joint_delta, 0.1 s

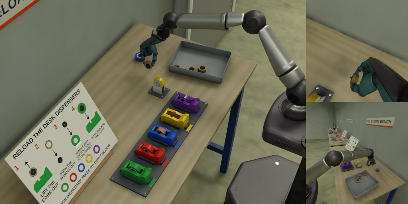R joints 15 53 39 54 -22 53 20, 737 100 70, -19 31 -93, 98 0 -20, 18, tips 15 24 124, 16 69 125, 7 45 63, -10 42 56, -22 42 51. Torso joints 565. Base. Camera -68 1479 1440, 34 -61 -72, -87 -49 0

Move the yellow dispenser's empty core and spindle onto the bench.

R503520493515494465497485t501511498i501489498m500500500r500500500l500500500 T499 B500500500
